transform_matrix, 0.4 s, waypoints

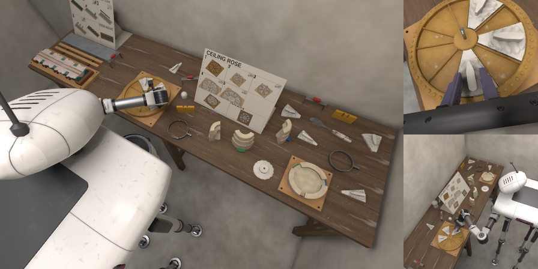R 587 289 58, 19 62 -76, 95 -31 -1, 32. Base. Camera 171 -348 965, 36 29 -89, 50 -86 -7
matrix: 0.237 0.952 0.193 0.587 0.724 -0.305 0.619 0.289 0.648 -0.007 -0.761 0.058; gripper: 0.032
base: 0.000 0.000 0.000

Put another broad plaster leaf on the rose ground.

matrix: 0.238 0.952 0.192 0.587 0.725 -0.305 0.617 0.289 0.646 -0.007 -0.763 0.073
